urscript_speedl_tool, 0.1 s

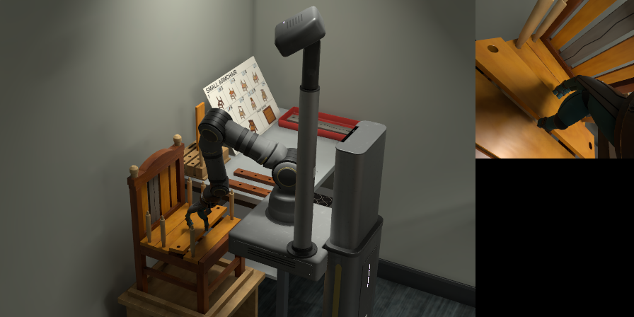R -137 1509 2299, 11 99 3, -86 8 50, 53, tips 13 8 105, 18 72 106, 4 73 106. Base. Camera 1782, 0 47 88, 100 0 0

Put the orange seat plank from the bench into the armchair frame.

speedl(in_tool([0.003, 0.001, 0.007, -0.02, -0.04, 0.00]), a=5)
rq_move(135)
set_thumb([0.000, 0.000, 0.000])
set_index([0.000, 0.000, 0.000])
set_middle([0.000, 0.000, 0.000])
set_base([0.000, 0.000, 0.00])
